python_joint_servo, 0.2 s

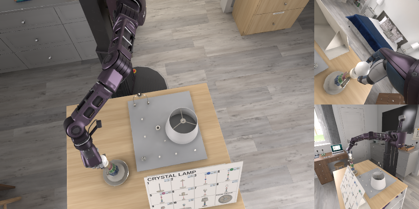R joints 147 71 69 52 -86 -63 -79, 50 -772 327, 1 0 -100, 55 -84 1, 25, tips 12 12 105, 13 65 105, 5 36 62, -9 33 55, -18 33 49. Torso joints 724. Base. Camera 324 -924 1248, -8 42 -91, 99 12 -3
arm.servo_j([2.558, 1.242, 1.199, 0.906, -1.498, -1.104, -1.381])
arm.gripper.move(0.025)
arm.move_thumb(0.012, 0.012, 0.105)
arm.move_index(0.013, 0.065, 0.105)
arm.move_middle(0.005, 0.036, 0.062)
arm.move_ring(-0.009, 0.033, 0.055)
arm.move_little(-0.018, 0.033, 0.049)
torso.move(0.724)
base.move(0.000, 0.000, 0.000)

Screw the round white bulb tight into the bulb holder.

arm.servo_j([2.349, 1.093, 1.410, 1.132, -1.573, -0.807, -0.989])
arm.gripper.move(0.009)
arm.move_thumb(0.013, 0.024, 0.103)
arm.move_index(0.014, 0.054, 0.103)
arm.move_middle(0.005, 0.036, 0.059)
arm.move_ring(-0.009, 0.034, 0.053)
arm.move_little(-0.017, 0.033, 0.047)
